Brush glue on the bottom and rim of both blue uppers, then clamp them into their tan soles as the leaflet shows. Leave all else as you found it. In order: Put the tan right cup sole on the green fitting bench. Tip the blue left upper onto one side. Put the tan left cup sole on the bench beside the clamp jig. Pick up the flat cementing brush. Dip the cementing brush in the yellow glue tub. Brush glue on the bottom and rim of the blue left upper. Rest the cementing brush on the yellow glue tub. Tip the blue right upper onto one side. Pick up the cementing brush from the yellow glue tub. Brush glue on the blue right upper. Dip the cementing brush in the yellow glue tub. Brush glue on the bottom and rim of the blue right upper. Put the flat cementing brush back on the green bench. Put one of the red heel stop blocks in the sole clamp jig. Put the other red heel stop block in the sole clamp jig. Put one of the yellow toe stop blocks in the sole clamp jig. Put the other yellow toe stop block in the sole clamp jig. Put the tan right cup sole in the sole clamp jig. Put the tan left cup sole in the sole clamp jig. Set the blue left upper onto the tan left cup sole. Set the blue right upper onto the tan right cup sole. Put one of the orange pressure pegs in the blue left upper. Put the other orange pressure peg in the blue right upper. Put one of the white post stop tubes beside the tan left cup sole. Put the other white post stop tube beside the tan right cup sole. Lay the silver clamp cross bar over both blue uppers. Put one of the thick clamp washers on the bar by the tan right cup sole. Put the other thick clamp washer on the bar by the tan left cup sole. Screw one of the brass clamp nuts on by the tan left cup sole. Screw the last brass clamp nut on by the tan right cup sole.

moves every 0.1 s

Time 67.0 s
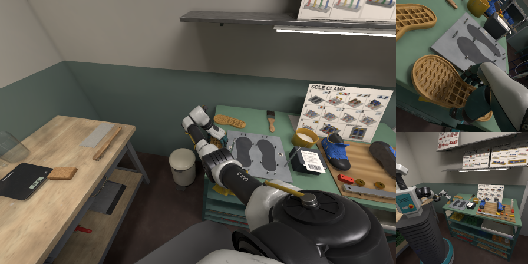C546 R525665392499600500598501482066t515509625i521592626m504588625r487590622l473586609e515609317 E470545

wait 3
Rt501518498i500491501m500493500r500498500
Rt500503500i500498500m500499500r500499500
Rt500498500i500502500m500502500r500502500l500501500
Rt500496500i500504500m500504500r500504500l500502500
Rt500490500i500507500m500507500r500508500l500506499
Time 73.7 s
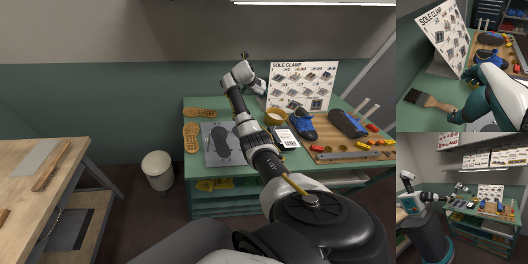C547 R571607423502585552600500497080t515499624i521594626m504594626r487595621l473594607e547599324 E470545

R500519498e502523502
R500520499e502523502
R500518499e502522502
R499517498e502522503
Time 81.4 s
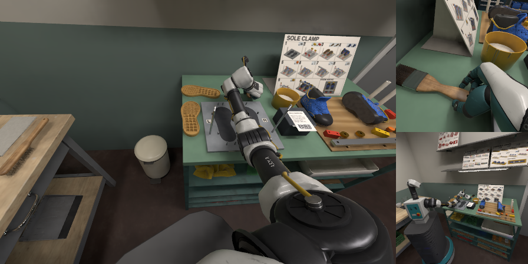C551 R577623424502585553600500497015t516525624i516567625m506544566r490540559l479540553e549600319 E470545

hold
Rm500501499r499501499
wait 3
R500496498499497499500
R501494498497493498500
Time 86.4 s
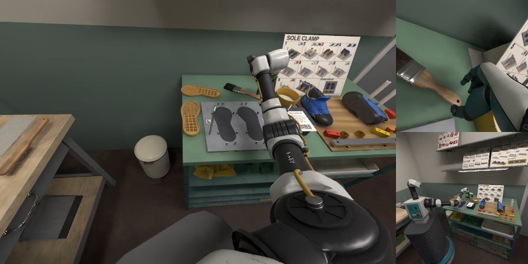C551 R586613418500600500545500589031t515515625i515578626m506543574r490540566l479539560e567589320 E470545

R499490498e497491501
R499483498e496483501
R500476498e495475501
R500474498e495473501
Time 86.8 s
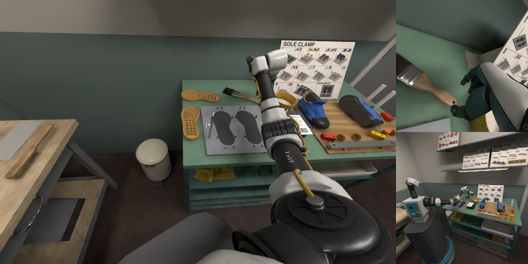C550 R584612421500600500545500589031t515515625i515578626m506543574r490540566l479539560e565590322 E470545

R500472498e495472501
R499474498e495473501
R499477498e495474500
R499479498e496474500
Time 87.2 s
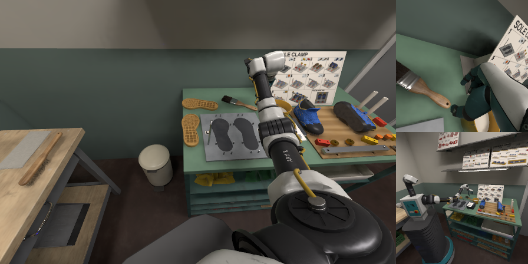C548 R582611424500600500545500589031t515515625i515578626m506543574r490540566l479539560e561589325 E470545

R499478498e496474500
R500477498e496474500
R500479498e497475500
R500479499e497474500
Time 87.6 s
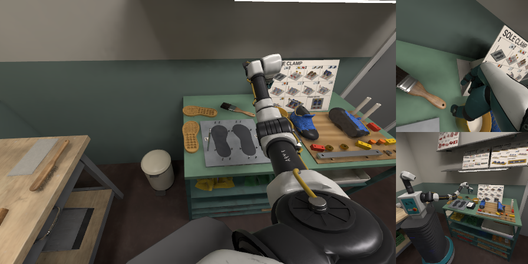C547 R581612427500600500545500589031t515515625i515578626m506543574r490540566l479539560e558588328 E470545

R499478499e497474500
R499478498e497475500
R499479498e498476500
R499480498e498476500
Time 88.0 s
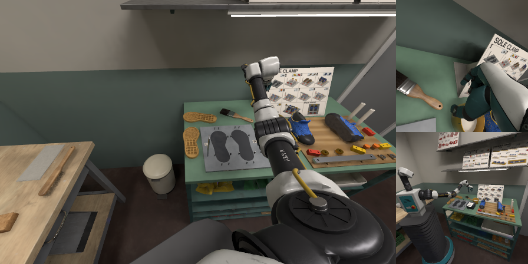C546 R579613429500600500545500589031t515515625i515578626m506543574r490540566l479539560e556587330 E470545

R499479498e498475500
R500482498e498476500
R500487497e499480500
hold
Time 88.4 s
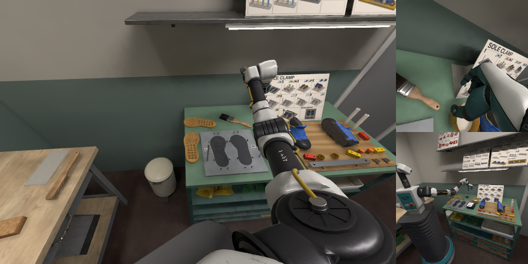C546 R579616430500600500545500589031t515515625i515578626m506543574r490540566l479539560e554587330 E470545

hold
R499499498
hold
hold
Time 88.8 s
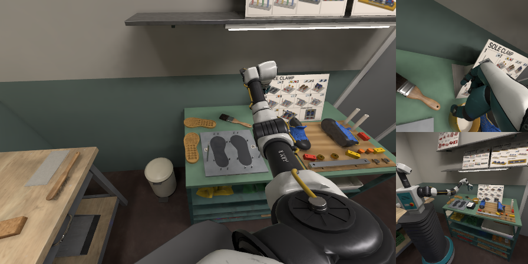C546 R579616430500600500545500589031t515515625i515578626m506543574r490540566l479539560e554586330 E470545

hold
R508504490500504500500
R518513481500508500500
R528522471500512500500
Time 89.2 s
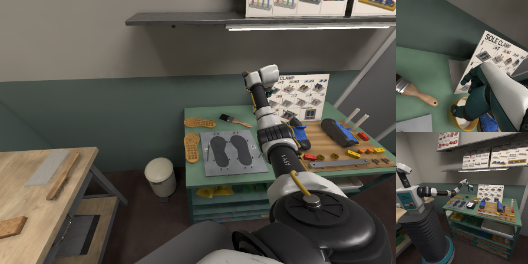C546 R584620425500600500552500586031t515515625i515578626m506543574r490540566l479539560e559590327 E470545

R534527465500515500500
R536529463500516500500
R534528464500515500500
R527522471500512500500
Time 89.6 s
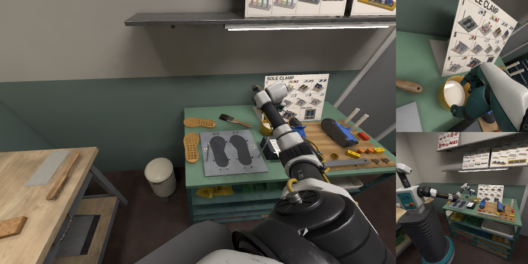C546 R598633411500600500569499572031t515515625i515578626m506543574r490540566l479539560e576597314 E470545

R519515478500509500500
R510507488
R503501495
hold
hold
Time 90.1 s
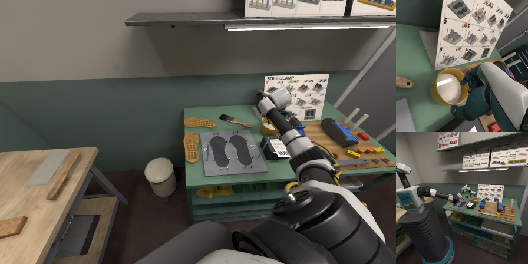C546 R602636407500600500573499568031t515515625i515578626m506543574r490540566l479539560e583597308 E470545

B499499501
B497498504
B495495508
B492492513
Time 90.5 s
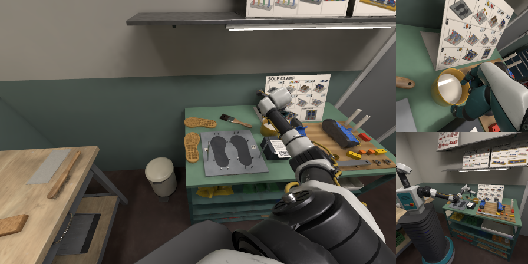C546 R602636407501600500573500568031t515515625i515578626m506543574r490540566l479539560e583597308 E470545

B489490518
B487488522
B485485525
B482482529
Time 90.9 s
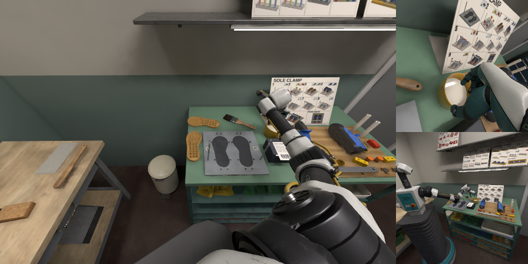C546 R602636407500600500573500568031t515515625i515578626m506543574r490540566l479539560e583597309 E470545

B480480533
B478478537
B475476540
B474475543
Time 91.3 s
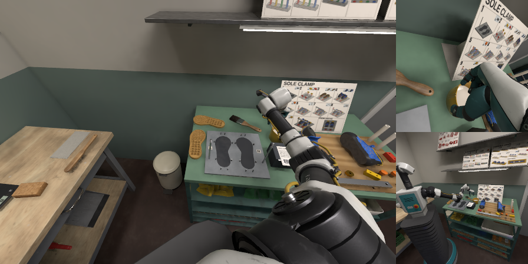C546 R602636407500600500573500568031t515515625i515578626m506543574r490540566l479539560e583597308 E470545

B473474545
B472471548
B471470549
B469469551
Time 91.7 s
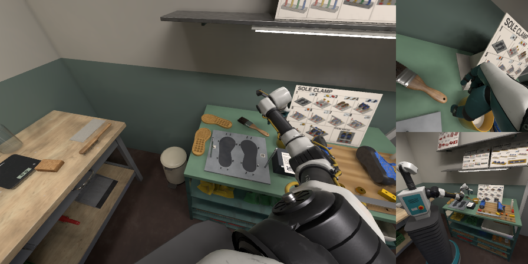C546 R602636408501600500573499568031t515515625i515578626m506543574r490540566l479539560e583597309 E470545

B469470551
B469469553
B469468553
B468468553
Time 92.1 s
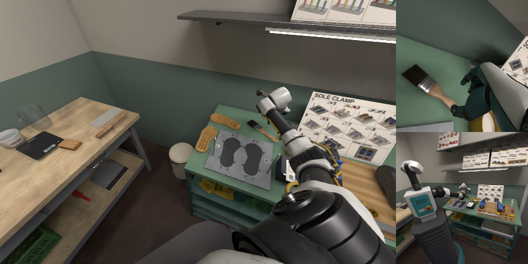C546 R602636408500600500573499568031t515515625i515578626m506543574r490540566l479539560e583597309 E470545

B469469552
B470469551
B470469550
B470471549
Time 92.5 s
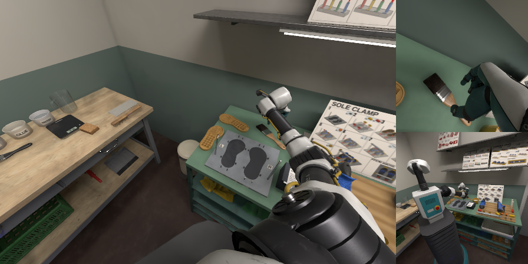C546 R602636407500600500573500568031t515515625i515578626m506543574r490540566l479539560e582597309 E470545

B472472547
B474474544
B475475541
B477477538
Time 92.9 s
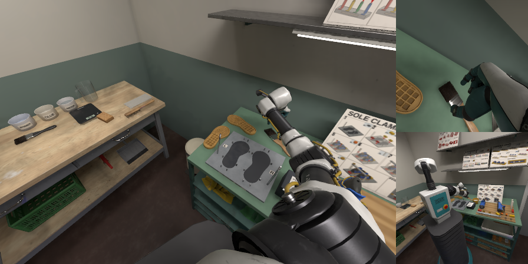C546 R602636407500600500573500568031t515515625i515578626m506543574r490540566l479539560e582597309 E470545

B479479535
B480481532
B483484528
B486486524
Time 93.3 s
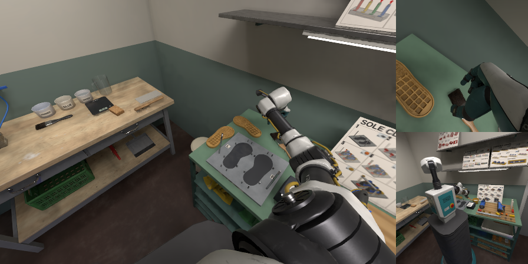C546 R601636407500600500573500568031t515515625i515578626m506543574r490540566l479539560e582597309 E470545

B488489520
B490491516
B493493512
B496496507
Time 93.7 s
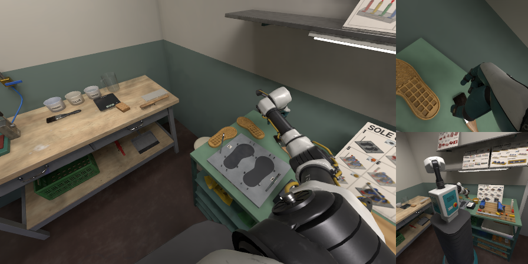C546 R601636407500600500573500568031t515515625i515578626m506543574r490540566l479539560e582597309 E470545

hold
hold
hold
Rt500499500i500502500m500500501
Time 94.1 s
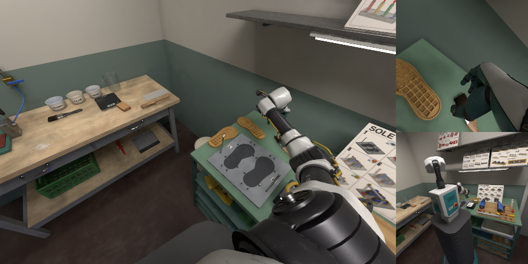C546 R602636407500600500573499568031t515515625i515578626m506543574r490540566l479539560e583597308 E470545

Rt500493501i502509501m499501514
Rt500483501i504517501m498513535
Rt500477499i507523499m499543547
Rt500480497i506516498m501554535
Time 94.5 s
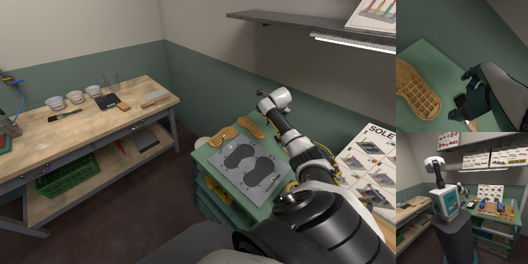C546 R602636407500600500573500568062t515499626i519596627m505556610r490540566l479539560e582597308 E470545

Ri505510498m502547516
Rm501526502
Rm500512500
hold
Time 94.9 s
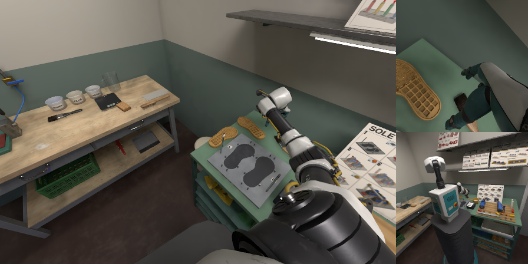C546 R602636407500600500573500568096t515488623i524604625m506605626r490540566l479539560e582597308 E470545

hold
hold
R504501494500504500500t500508502i500496501m500495500
R510503488500509500500t500518502i500488501m500488500
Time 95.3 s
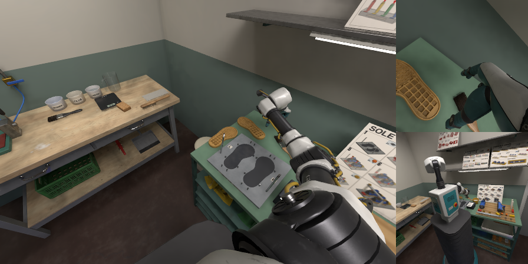C546 R603637406500600500576500565096t515492624i524600626m506604626r490540566l479539560e583597308 E470545

R516506481500515500500
R521509477500520500500m500489500
R526512472499524500500i500495499m500496500
R529512469499526500500i500498500m500496500
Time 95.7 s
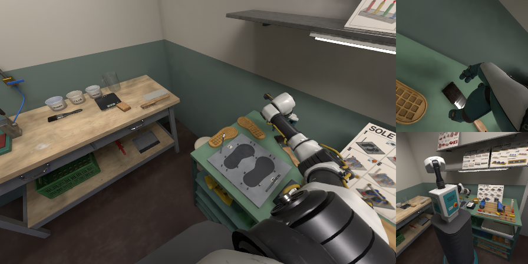C546 R613642397500600500592500540070t515506625i524590626m506592626r490540566l479539560e587596305 E470545

R527511470500525500500i500497500m500496500
R522510474500521500500t500503500i500501500m500499500
R517507480500516500500t501508500i500499500m500497500r500501499l500500498
R511504486500511500500t500501500i500501500m500499500r500500501l500499500
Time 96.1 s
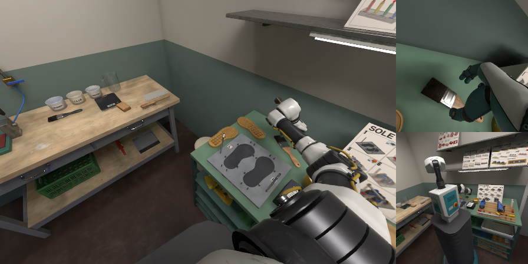C546 R622646387500600500599500513064t515510625i524589626m506589626r490540565l479539559e591594302 E470545

R505500492500506499500t500506500i500497500m500495499r500500499l500500499
Rt500496500i500498500m500499500r500500501l500500501
Rt500496500
R499498499
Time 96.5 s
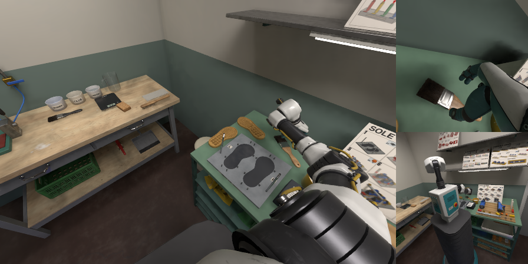C546 R623647386501600500600499510065t515507625i524587626m506587626r490540566l478539559e591594301 E470545

hold
hold
R499511498
R499524498
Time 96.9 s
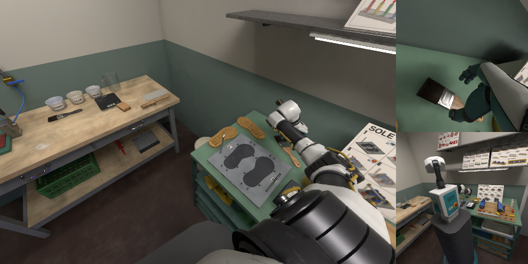C546 R623650386500600500600500510066t515506625i524587626m506587626r490540566l478539560e590595302 E470545

R498532498
R498529499
R498527498
R498522498
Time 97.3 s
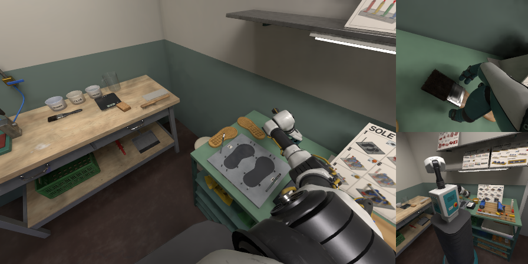C546 R623663386500600500600500510066t515506625i524587626m506587626r490540566l478539560e583603303 E470545

R498512498
R499503499
hold
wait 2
R499498499
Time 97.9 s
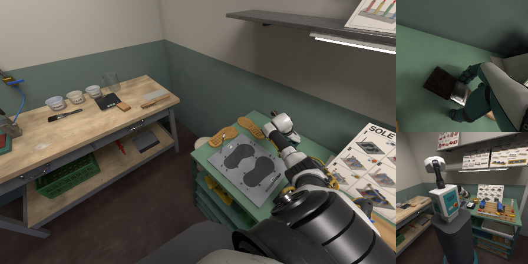C546 R623665386501600500600499510066t515506625i524587626m506587626r490540566l478539560e580605304 E470545

R499500499
R499502498
R499502498
R499503498
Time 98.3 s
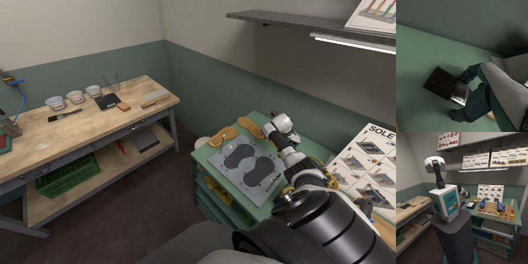C546 R623666386501600500600499510066t515506625i524587626m506587625r490540566l478539560e580605304 E470545

R499498499m501501500
hold
hold
hold
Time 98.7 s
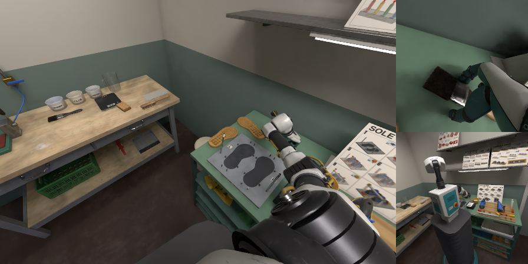C546 R623666386501600500600499510066t515506625i524587626m507587625r490540566l478539560e579605304 E470545

R498498498
Rm500501500
Rt500504500i500497500m500495500
hold
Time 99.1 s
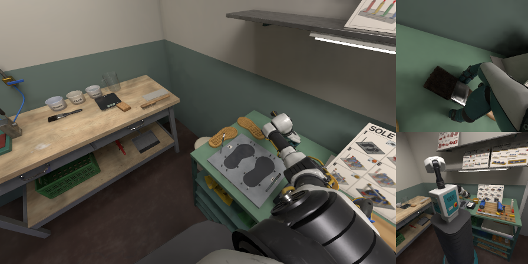C546 R623666386501600500600499510066t515506625i524587626m507587625r490540566l478539560e580605304 E470545

hold
Rt500504500i500497500m500495500
Rm500495500
Rt500504500i500496500m500495500
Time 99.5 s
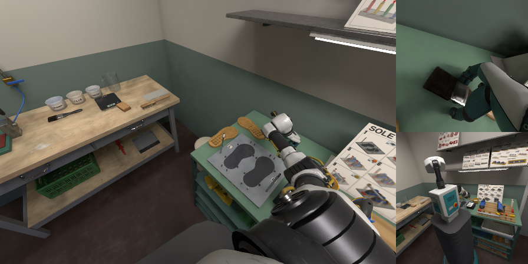C546 R623666386501600500600499510057t515510625i524583626m507581625r490540566l478539560e580605304 E470545

Rt500504500i500496500m500495500
Rt500504500i500496500m500495500
Rt500504500i500495500m500495500
Rt500499500i500494500m499500500
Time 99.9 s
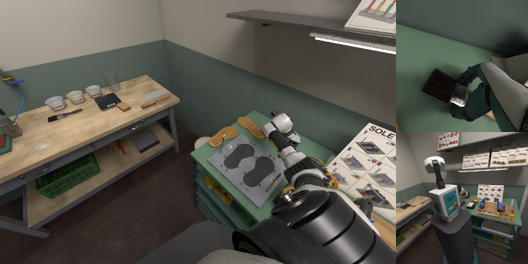C546 R623666386501600500600499510050t515512625i524578626m507577626r490540566l478539560e580605304 E470545

Ri500494500
Ri500493500
Rt501510499i500495499m500495499r500500499
Rt502523496i499491497m500489497r500500497l501500497
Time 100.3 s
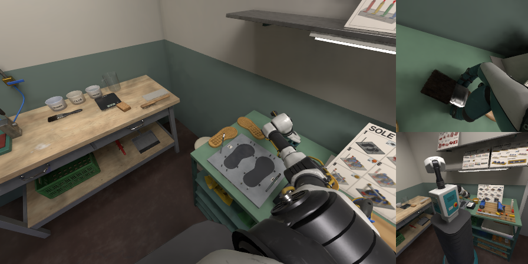C546 R623666386501600500600499510049t515511625i524574626m506576625r490540566l478539560e580605304 E470545

Rt503533492i498486496m500485495
Rt502532493r500500497
Rt502532493i498483497m500484496r500500497l501500497
Rt502531493
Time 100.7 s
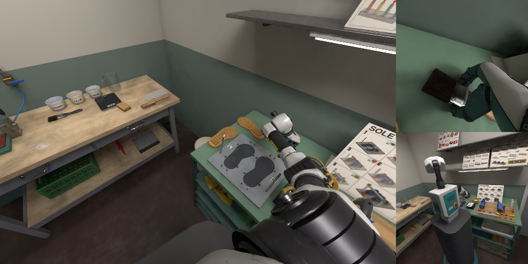C546 R623666386501600500600499510045t515514624i523574625m506575625r490540562l479539556e580605304 E470545

R499492499r500500497
R498479499500499500500i499484496m499485495r500500497l500500498
R494469501499494497500
R486471504497485493500
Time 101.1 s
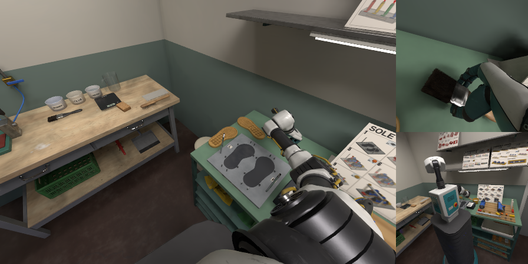C546 R622660387502600500599498513045t515514624i524573626m506574625r490540559l479539553e584602302 E470545

R478476508495476490500t502532492r500501498l500501498
R472477511494470487500
R468476512493466484500
R465475512493464483500r499501499l500501499
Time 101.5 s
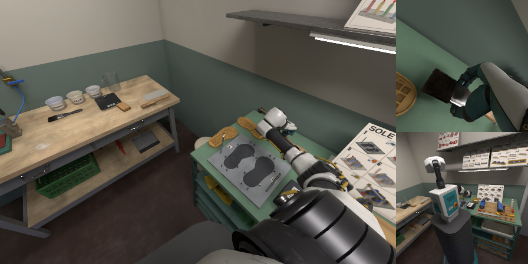C546 R612650391521598496584484552045t515514624i524573626m506574625r490541557l479540552e587603298 E470545

R465475511494463483500
R466476510494463483500
R467477510494464482500r500502499l500501500
R466478510494465481500
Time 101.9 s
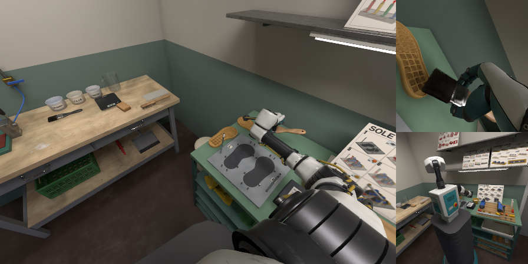C546 R599640396546589505540474588045t515514624i524573626m506574625r490542556l478541551e590602294 E470545

R466479510494465481500
R466480510493465480500
R467480509493465480500
R469481509494466480500
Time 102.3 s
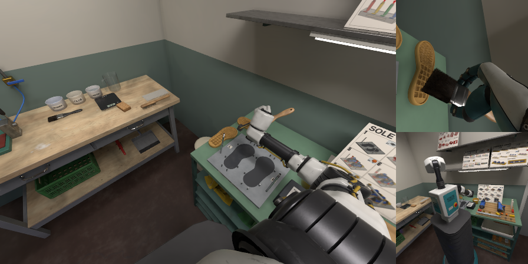C546 R586632401562574525485480597045t515514624i524573626m506574625r490543556l478542551e593600292 E470545

R471482508494468481500
R474484507495471483500
R478486506497476486500
R484490504498483490500
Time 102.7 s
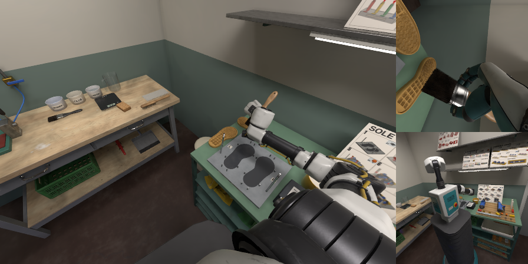C546 R575625405564560547444495582045t515514624i524573626m506574625r490543556l478542551e596595293 E470545

R490493502499489494500
R495496501
hold
hold
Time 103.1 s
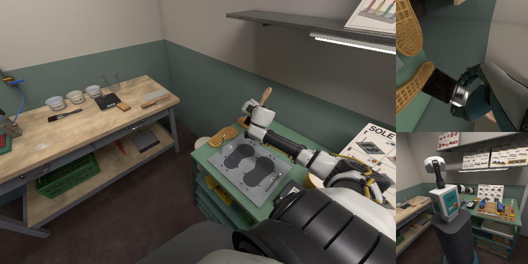C546 R573624406562557553436499577045t515514624i524573626m506574625r490543556l478542551e597593293 E470545

hold
hold
hold
R499498500
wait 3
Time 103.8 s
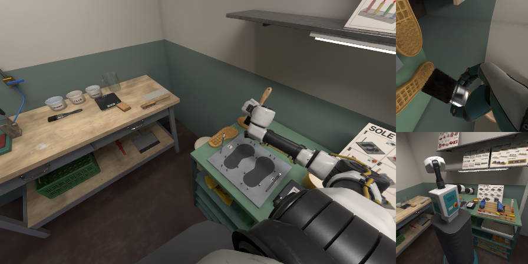C546 R573623407562557553436499577045t515514624i524573626m506574625r490543556l478542551e597593293 E470545

B499500500
B494499500
R499498499 B487497500
B479496501
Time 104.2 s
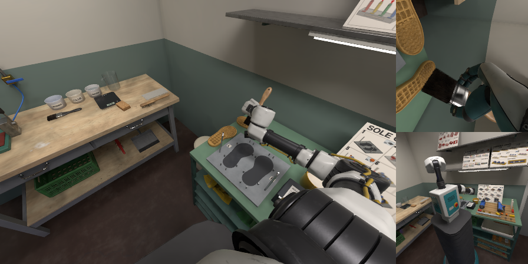C546 R573624406562558553436499577045t515514624i524573626m506574625r490543556l478542551e598593293 E470545

B472495501
B465493501
B458492501
B452491502
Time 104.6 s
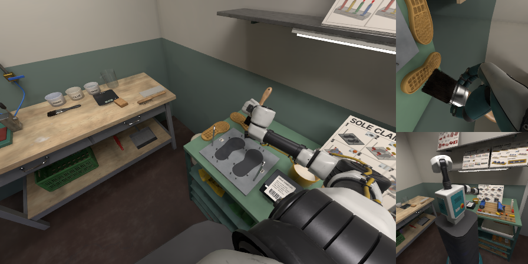C546 R573624406562557553436499577045t515514624i524573626m506574625r490543556l478542551e596592295 E470545

B448490502
B444490502
B441489501
B440488502
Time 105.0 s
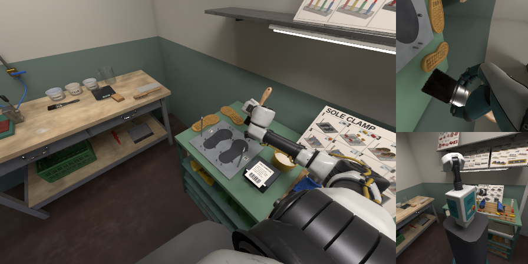C546 R573623407562557553436499577045t515514624i524573626m506574625r490543556l478542551e595593296 E470545

B439488502
B438489502
B438489502
B441489502
